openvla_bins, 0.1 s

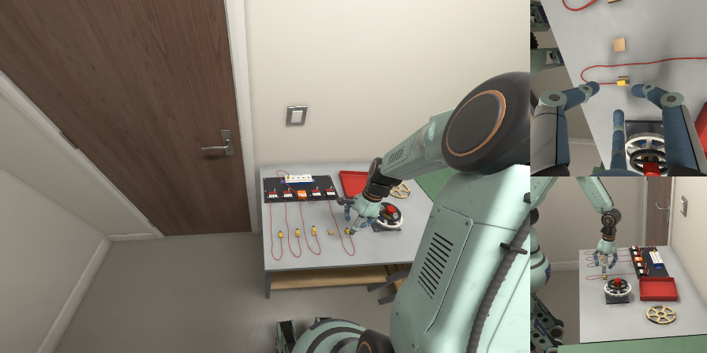R 341 181 673, -4 78 63, 56 -50 66, 50, tips 0 -40 147, 26 15 147, -26 15 147. Base. Camera 688, 0 -68 -74

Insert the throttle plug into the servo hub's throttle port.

128 128 129 123 117 121 52 128 132 128 126 127 128 130 127 128 128 128 128
